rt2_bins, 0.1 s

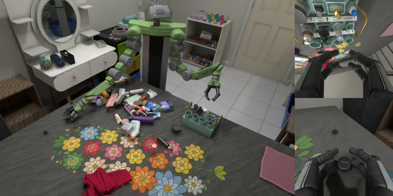R 710 -644 40, 57 -65 -50, -76 -66 0, 25, tips 18 -20 147, 18 21 147, -18 26 147, -18 -25 147. L 532 495 253, 69 -13 -71, 40 88 24, 24, tips 18 20 147, 18 -20 147, -18 -20 147, -18 20 147. Base. Camera 1760 131 1163, -78 -8 -62, -13 99 3

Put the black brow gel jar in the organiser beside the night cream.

0 128 128 128 128 128 128 222 128 129 128 128 127 128 128 128 128 128 128 128 128 128 128 128 128 128 206 128 128 128 128 128 128 128 128 128 128 128 128 128 128 128
